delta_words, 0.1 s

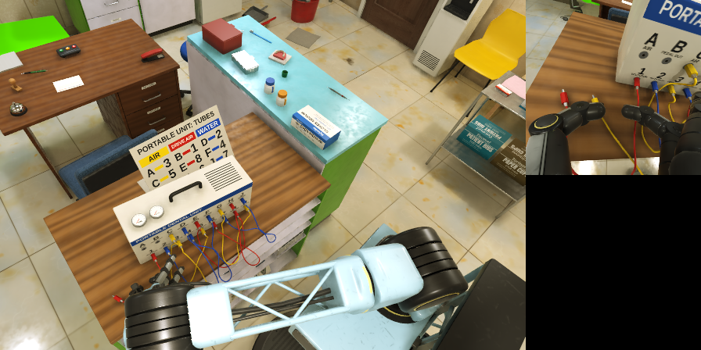R -296 1224 397, -39 62 68, 78 -17 60, 24, tips 0 -25 158, 30 125 157, 0 23 160, -30 123 159. Base. Camera 1303, 8 80 59, 100 -9 0

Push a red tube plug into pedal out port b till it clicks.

R left 25 down 3 near 18 tipnear 1 ccw 9 open 1t500500499i500500500m500500500r500502498 B500500500
